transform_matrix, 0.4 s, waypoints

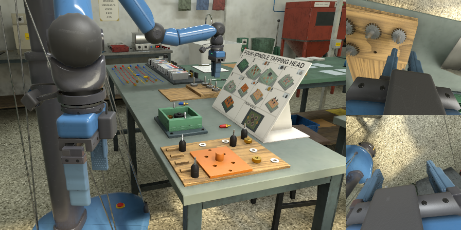R 258 -698 156, 0 0 -100, 0 -100 0, 94. L 569 390 116, 0 0 -100, 35 -94 0, 26. Base. Camera 412 -1112 415, -4 94 -33, 100 4 0
right matrix: 1.000 0.000 0.000 0.258 0.000 -1.000 0.000 -0.698 0.000 0.000 -1.000 0.156; gripper: 0.094
left matrix: 0.938 0.346 0.001 0.569 0.346 -0.938 -0.004 0.390 -0.001 0.004 -1.000 0.116; gripper: 0.026
base: 0.000 0.000 0.000

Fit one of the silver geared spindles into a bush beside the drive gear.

left matrix: 0.938 0.345 0.004 0.577 0.345 -0.938 0.001 0.408 0.004 0.000 -1.000 0.103
